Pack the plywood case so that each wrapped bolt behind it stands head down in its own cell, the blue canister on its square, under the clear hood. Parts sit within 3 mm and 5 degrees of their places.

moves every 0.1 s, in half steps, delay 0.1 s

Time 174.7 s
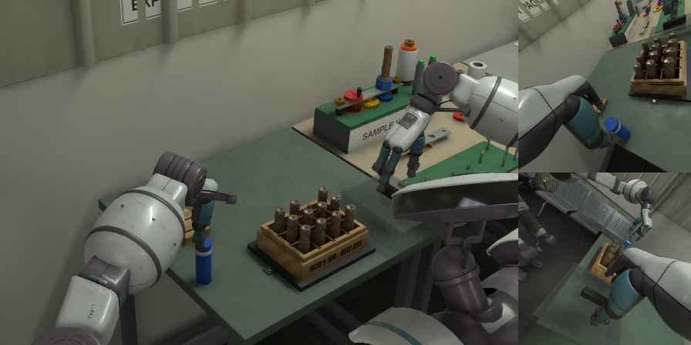C533 R591744626497600496422495437098t522494654i529624655m506600653e707722602 L479743568500600505489505401034t521480653i521405655m509446593e439707432

Rm503519500
hold
hold
hold
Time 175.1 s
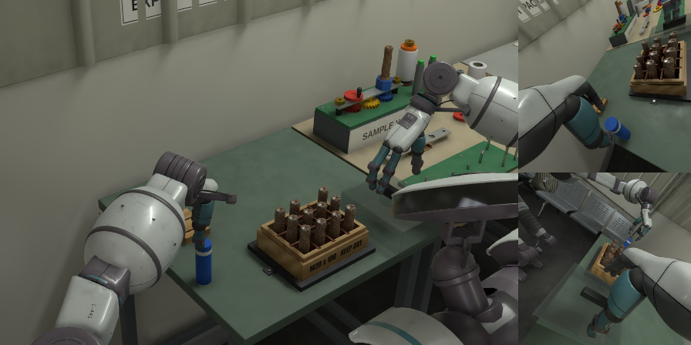C533 R591744626497600496422495437119t522486652i534628654m509630655e707722602 L479743568500600505489505401034t521480653i521405655m509446593e439707432

hold
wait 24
Rt499509502i500497501m500497500 L498520501t500497500i500503500
Rt499513502i500494501m500494500 L499540503t500495500i500505500
Rt500515501i500491500m500491500 L499546503i500505500
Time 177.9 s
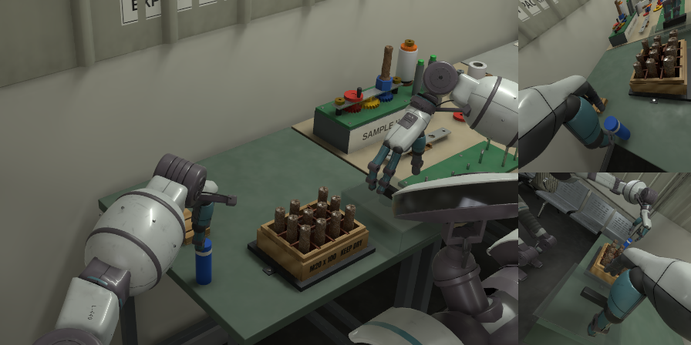C533 R591744626496600496422495437112t521494653i533624655m509627655e707722602 L479747568500600505489505401030t521477653i522407655m509446593e439708432

Rt500512500i500491499m500490500 L499536503t500496500i500505500
Rt500510500i500492499m500489500 L498522501t500496500i500505500
Rt500510500i500492500m500489500 Li500505500
Rt500511500i500491500m500489500 Lt500496500i501505500
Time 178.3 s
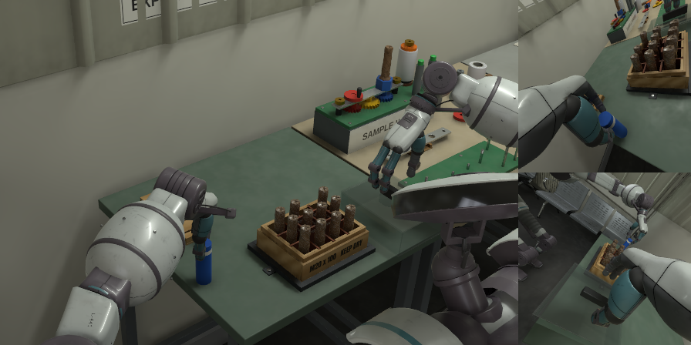C533 R591744626497600496422495437084t521509653i533612655m509613655e707722602 L478752569500600505489505401023t521473653i522413655m509446593e438711432

Rt500511500i500490500m500489500 Lt500496500i501505500
Rt500510500i500489500m500490500 L500500500t500496500i501505500
Rt500508500i500489500m500490500 Lt500501500i500501500
Rt500508500i500489500m500489500 Lt500496499i500505499m500500499
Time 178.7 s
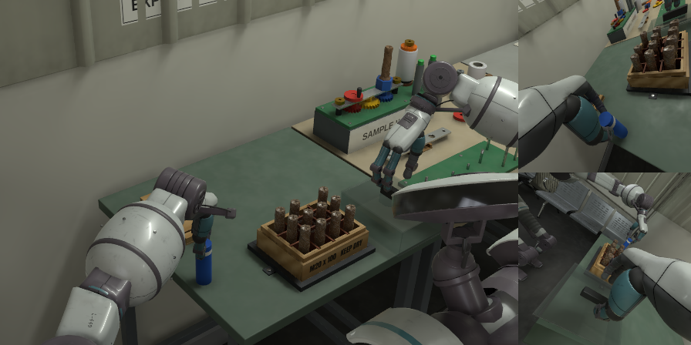C533 R591744626497600496422495437058t521522653i533598655m509600655e707722602 L478752569500600505489505401019t521470653i523417655m509446593e438711432

Rt500508500i500489500m500489500 Lt501491498i501509498m500500496
Rt500502500i500495500m500494500 Lt501488498i501511497
Rt500502500i500495500m500495500 Lt501489498m500500496
Rt500500499i500499500m500499500 Lt501488498i502512497m500500496
